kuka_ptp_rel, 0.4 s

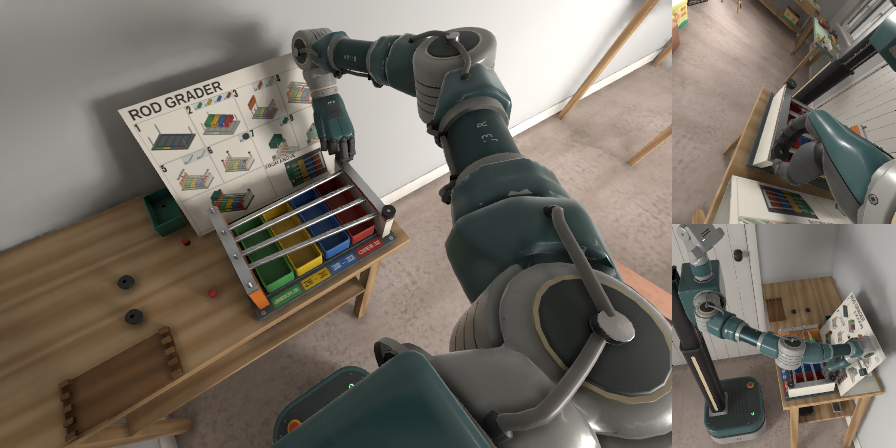R joints 85 38 -105 50 -68 108 22, 540 -321 110, 0 -1 -100, -98 18 0, 22, tips 14 30 124, 24 66 126, 6 66 125, -10 41 57, -22 42 51. Torso joints 703. Base. Head -32 59. Camera 112 -40 629, 44 -27 -86, -53 -85 0

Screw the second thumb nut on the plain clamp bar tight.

PTP_REL {A1 -1.45, A2 11.00, A3 3.56, A4 6.31, A5 15.10, A6 -16.57, A7 36.67}
GRIP(6.7)
SET_thumb({thumb_x 0.9, thumb_y -0.5, thumb_z 0.1})
SET_ring({ring_x 0.2, ring_y 1.0, ring_z -1.0})
